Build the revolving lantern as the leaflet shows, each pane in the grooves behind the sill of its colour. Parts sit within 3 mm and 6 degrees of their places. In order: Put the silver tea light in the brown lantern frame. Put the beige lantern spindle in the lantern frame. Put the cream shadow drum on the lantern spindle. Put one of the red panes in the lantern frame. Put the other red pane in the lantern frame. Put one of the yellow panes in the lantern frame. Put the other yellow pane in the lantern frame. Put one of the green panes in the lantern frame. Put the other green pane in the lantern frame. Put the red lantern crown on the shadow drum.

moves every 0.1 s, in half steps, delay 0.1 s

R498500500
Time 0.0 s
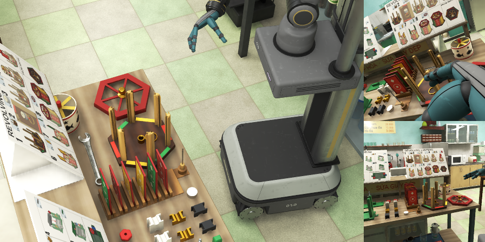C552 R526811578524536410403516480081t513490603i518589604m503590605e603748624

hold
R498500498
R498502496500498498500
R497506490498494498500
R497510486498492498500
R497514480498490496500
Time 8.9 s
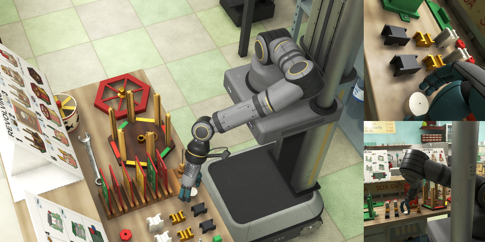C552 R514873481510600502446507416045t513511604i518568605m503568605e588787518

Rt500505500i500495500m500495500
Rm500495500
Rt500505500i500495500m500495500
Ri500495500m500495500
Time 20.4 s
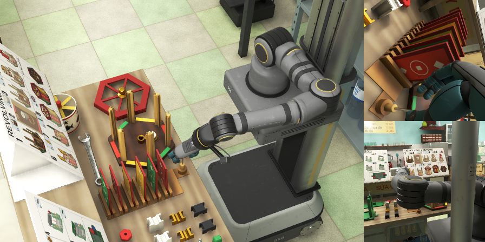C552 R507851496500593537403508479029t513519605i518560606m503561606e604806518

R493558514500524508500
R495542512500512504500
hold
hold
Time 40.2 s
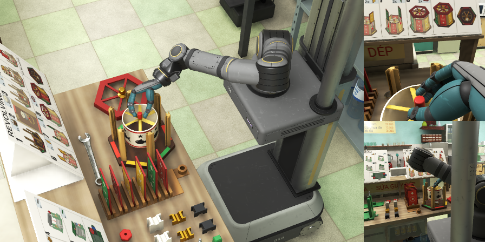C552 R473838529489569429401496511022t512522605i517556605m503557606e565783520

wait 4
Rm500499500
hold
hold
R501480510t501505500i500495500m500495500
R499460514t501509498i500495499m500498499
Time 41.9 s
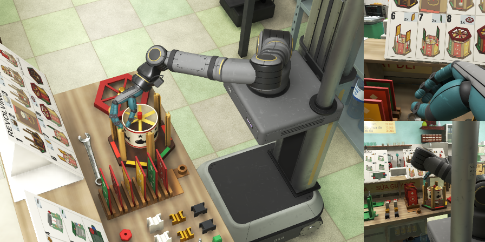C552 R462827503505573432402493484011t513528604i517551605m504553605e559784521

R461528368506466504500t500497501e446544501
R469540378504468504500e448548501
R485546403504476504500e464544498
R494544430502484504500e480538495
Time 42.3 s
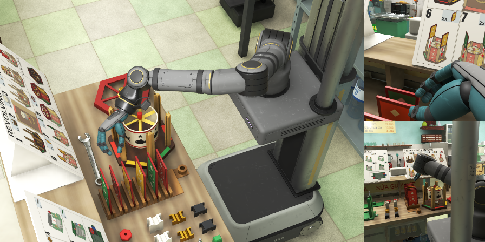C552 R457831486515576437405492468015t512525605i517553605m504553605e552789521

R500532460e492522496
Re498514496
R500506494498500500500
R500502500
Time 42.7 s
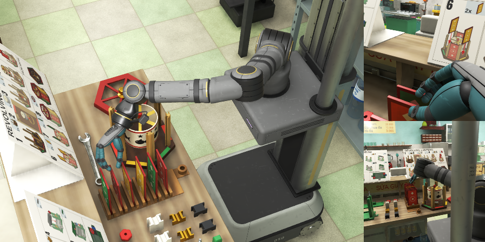C552 R457836479517577438407491464015t513525605i517553605m504553605e550794520

hold
hold
R502510492
R505522484
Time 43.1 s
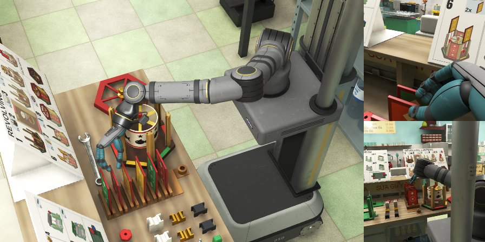C552 R457836478517576438407491464015t513525605i517553605m504553605e550795520

R507530476
R507530476
R505522484
hold
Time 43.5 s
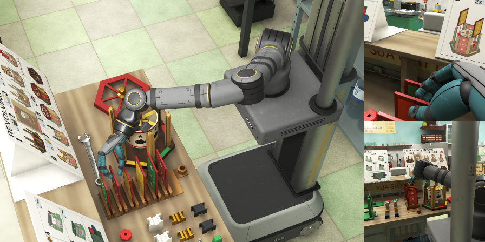C552 R458841475517576438407491464015t513525605i517553605m504553605e550796519

hold
R500500500t500504500i500499500m500498500
Rt500506500i500496500m500495500
hold
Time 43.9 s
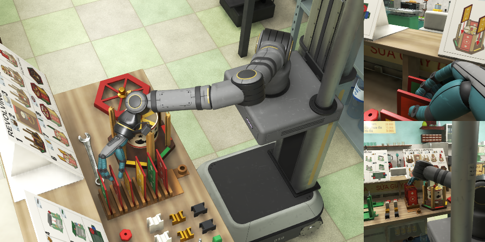C552 R458841474517576438407491464011t513528605i517552605m504552605e551797519

Rt500505500i500496500m500495500
Rt500505500i500496500m500495500
Rt500505500i500496500m500495500
Rt500501500i500496500m500499500
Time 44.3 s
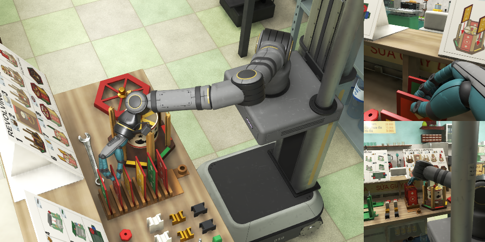C552 R458841474517576438407491464003t513532605i518547605m504547606e551797519

Rt500505498i500499499m500499499
Rt501508497i500498499m500498499
Rm500498499
Ri500496499m500497499
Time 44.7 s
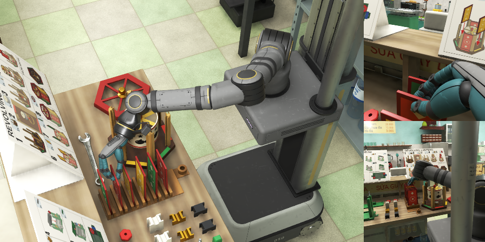C552 R458841474517576438407491464002t513533605i518548605m504547606e551797519

Rm500496498
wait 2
R498476502
R498450502
R500416502e504468508
R500392504e505464510
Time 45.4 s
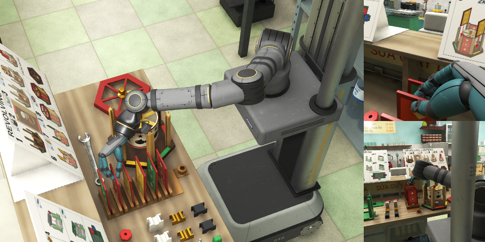C552 R458837474517576438407491464001t513533605i518547605m503547605e551794520

R495374512
R489366525
R490366541
R497368556e494448530
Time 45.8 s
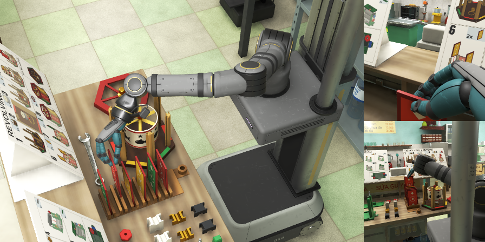C552 R457818476517576438407491464001t513533605i518547605m503546605e550787523

R512380571e505448526
R525392587e517448523
R540410600e531446520
R552428609e541446520
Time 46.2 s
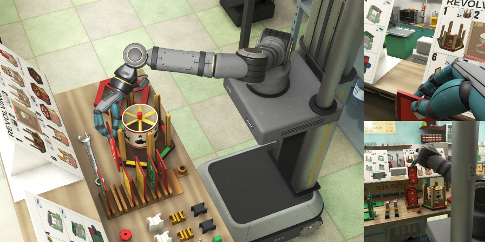C552 R459800487517576438407491464001t513533605i518547605m503546605e553778527

R563446615e547450517
R569464618e551454517
R575478618e551460515
R579490620e549466513
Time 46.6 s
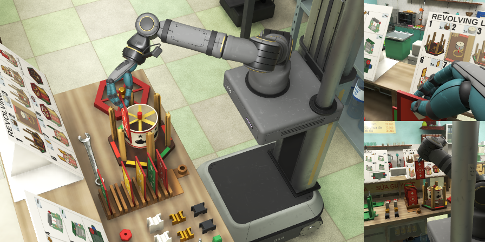C552 R468791505516576437407491465001t513533605i518547605m503546605e561771530

R581500618e545472512
R583510618e539478512
R582518612e533484510
R578526602e525488509
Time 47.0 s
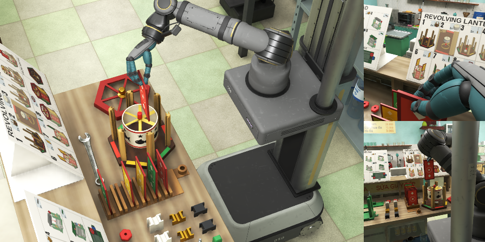C552 R479790521516576437407490465001t513533605i518547605m503546605e566768531

R558532577
R539536552
R520530527
Rt499506498i499495498m500497499
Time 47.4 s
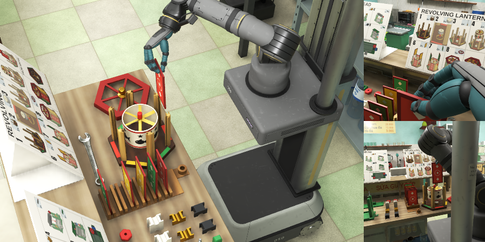C552 R490795535516576437407491464001t513533605i518547605m503546605e570766532

hold
hold
hold
hold
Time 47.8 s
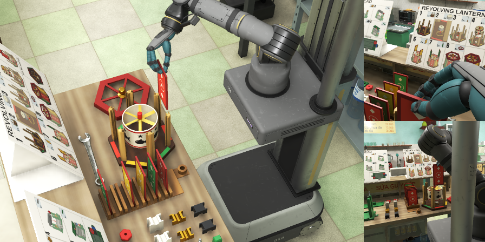C552 R491797536517576437407491464001t512533605i517546605m503546605e570766532

R500510500500494500500
R500518500500492502500
R500518500500492502500
hold
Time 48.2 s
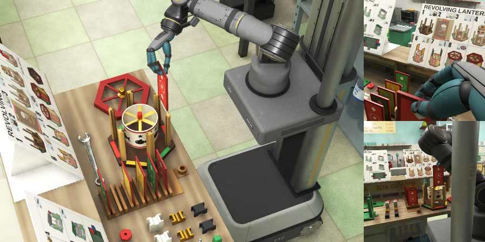C552 R491799536518576438408491461001t512533605i517546605m503546605e569766532

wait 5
R498500502
hold
hold
R498504502
R498508500500502498500
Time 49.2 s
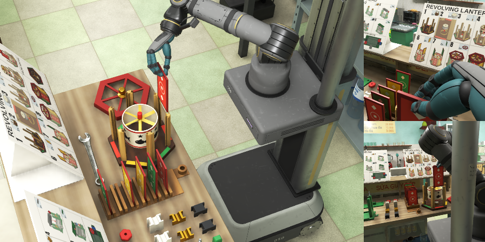C552 R491800536519576438409490460001t512533605i517546605m503546605e569766532

R498512500
R498514500
hold
R498506502
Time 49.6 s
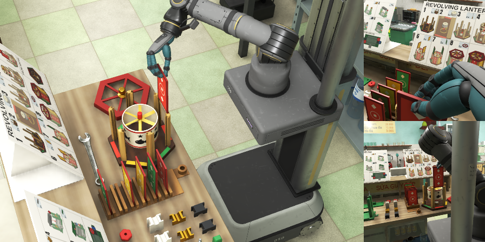C552 R491802536519576438408491461001t512533605i517546605m503546605e569766532

hold
hold
hold
R500518502
R500540502
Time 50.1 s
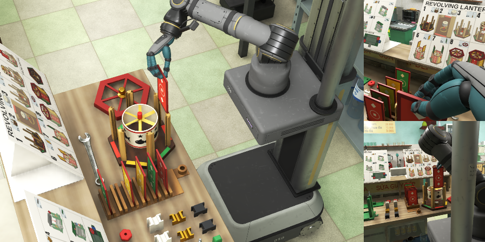C552 R491802536519576438408491461001t512533605i517546605m503546605e568766532

R498566502e488510493
R498584502
R498594500
R500600500
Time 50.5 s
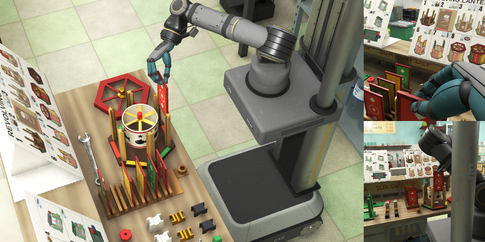C552 R491812536519576438408491461001t512533605i517546605m503546605e566767531

R500602502
R500602502502498500500e462518494
R500592502e460520494
R500578502e463520492
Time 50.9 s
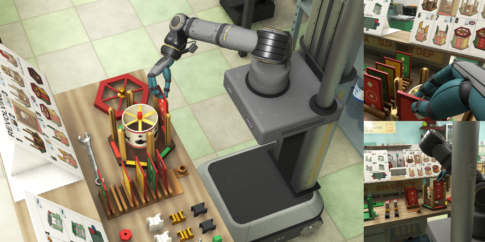C552 R491828536519576438409491461001t512533605i517546605m503546605e560769531

R500556502e474516495
R498536502
R498520500
hold
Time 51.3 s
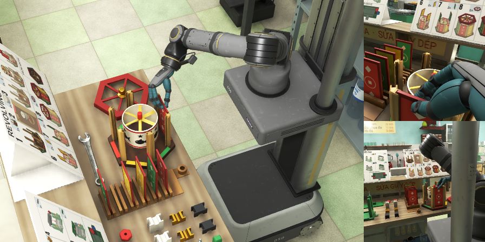C552 R491837536519576439409491460001t512533605i517546605m503546605e557771530

hold
hold
Rt501505499i500497499m500498499
Rt500502500i500499500m500499500
Rt500499500i500501500m500501500
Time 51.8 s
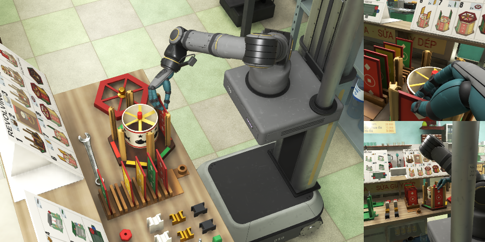C552 R491838536519577439409491460002t512532605i517546605m503546605e557772530

Rt500499500i500501500m500502500
Rt500498500i500502500m500502500
Rt500498500i500503500m500503500
R500500502t500494500i500506500m500506500
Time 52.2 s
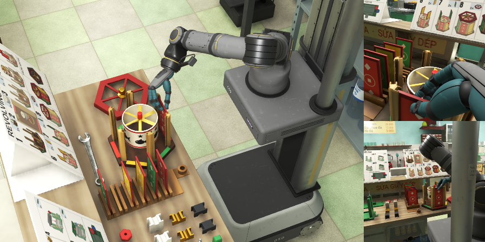C552 R491838536519577439409491460005t512530605i517548605m503548606e557772530

Rt500495499i500504500
hold
Rm500501500
hold
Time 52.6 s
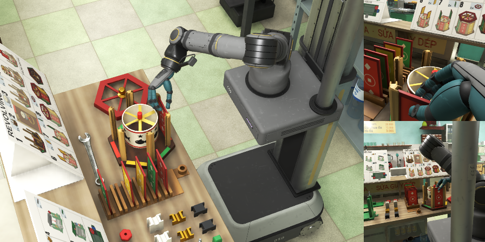C552 R491838536519577439409491460015t512526604i517553605m503553606e557772530

hold
hold
R496478508
R493458510
R491440480498502500500
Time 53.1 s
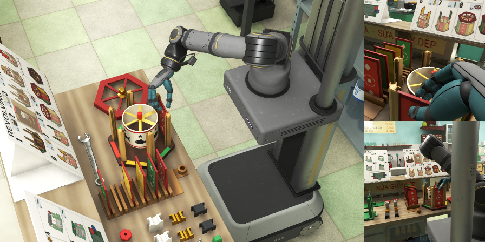C552 R491836537519577439409491460015t512525604i517553605m503553605e557771531

R489438439500504500500e561492485
R490448396498506500500e579502474
R491464370e580512469
R492484360498504500500e573518472
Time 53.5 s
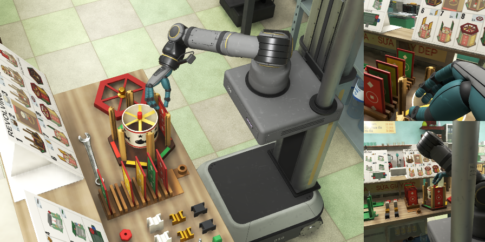C552 R489827524518577438408491462015t512525604i517553605m503553605e567770528

R494502356e563524474
R498524362e549530473
R503544374500502500500
R506550401
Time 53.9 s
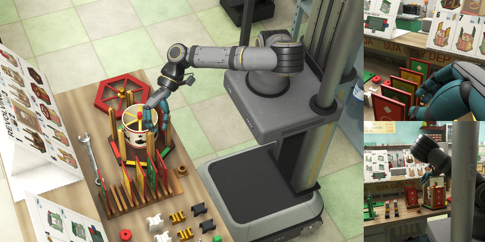C552 R489829502518576438408491463015t512525604i517553605m503553605e576774524

R508548429
R506534462
R503520482
hold
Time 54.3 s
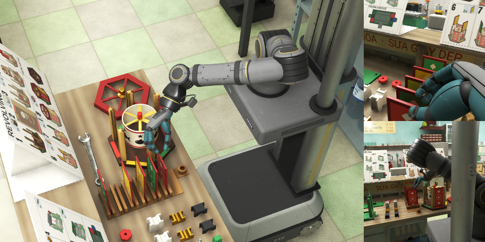C552 R490836493517577438407491463015t512525604i517553605m503553605e578778522

hold
hold
hold
R500510494
R503520484
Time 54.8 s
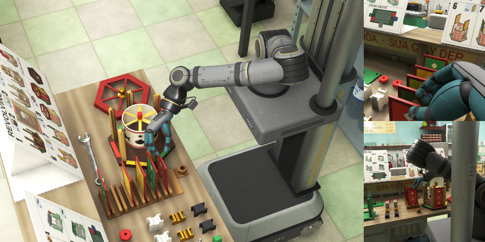C552 R490836493517576438407491464015t512525604i517553605m503553605e578778522

R505528478
R505530476
R503522484
hold
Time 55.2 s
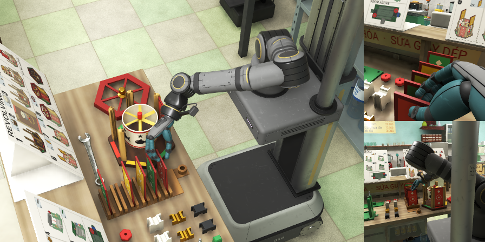C552 R491841489517577438407491463015t512525604i517553605m503553605e578780521

hold
Rt500502500i500498500m500497500
Rt500504500i500495500m500494500
R498500500t500504500
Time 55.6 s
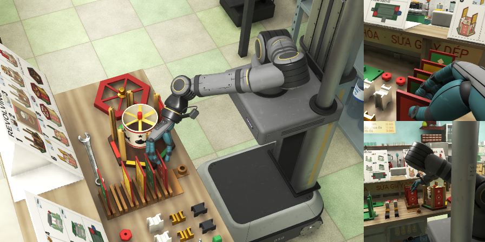C552 R491841489517577438407491464012t512527604i517551605m503551606e578780520

Rt500504500i500495500m500494500
Rt500504500i500495500m500494500
Rt500504500i500495500m500494500
Rt500502500i500495499
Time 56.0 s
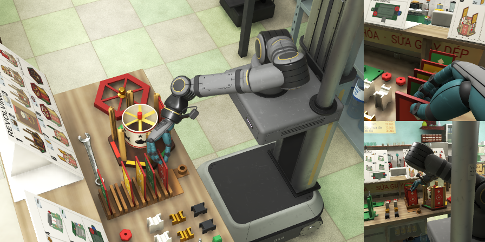C552 R491841488517577438407491464003t513530604i517546606m503545606e578780520

Rt501504499i500498499m500499499
Rt501506498i500498499m501499498
Rt501508498i500498499m501497498
Ri500496499
Ri500495499
hold
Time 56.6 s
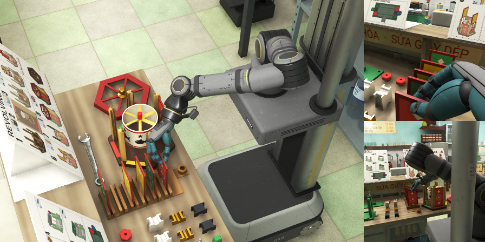C552 R491841488517577438407491464001t513531605i518545606m504544606e578780520

hold
R500476502e508494504
R500450502e515484511
R500416502e523470521
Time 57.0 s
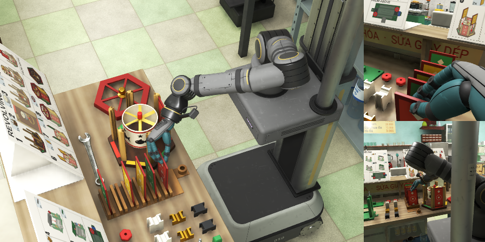C552 R491839488517577438407491464001t513531605i518544606m504544606e579779521

R498390502e526460529
R496370502e524456533
R494360504e520458533
R485356513e506462530
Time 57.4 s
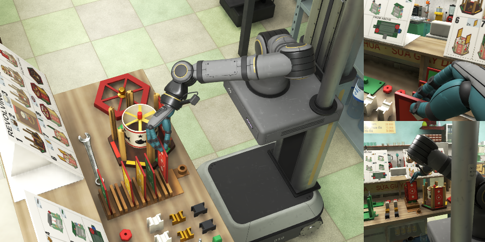C552 R491820488517577438407491464001t513531605i518544606m504544606e583773525

R473358524e488464529
R454370541e461466526
R435384558e437468528
R414410575e413472529
